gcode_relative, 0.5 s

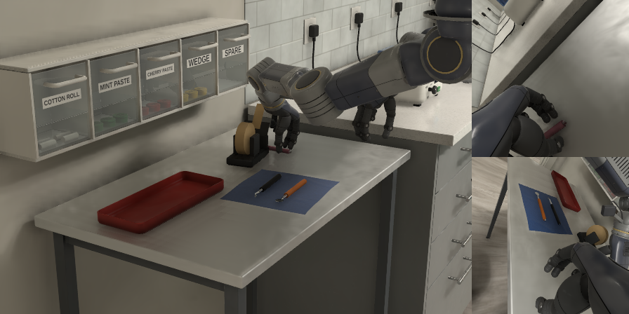R 332 -178 936, 0 0 -100, 64 77 0, 40, tips 15 19 125, 24 74 125, 6 74 126, -10 40 66, -22 39 60. L 569 -161 880, 12 -1 -99, 11 99 0, 29, tips 15 -25 125, 23 -68 126, 6 -69 126, -10 -40 66, -21 -39 60. Base. Camera -152 1496 1443, 44 -84 -31, -89 -46 -1

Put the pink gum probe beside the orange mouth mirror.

T2 G91 G1 X-0.1 Y0.8 Z-4.8 A0.0 B0.0 C0.0 S8.6
T2 M100 (thumb) -0.8 -8.7 -1.0
T2 M100 (index) -0.4 11.1 -0.8
T2 M100 (middle) 0.0 10.2 -0.9
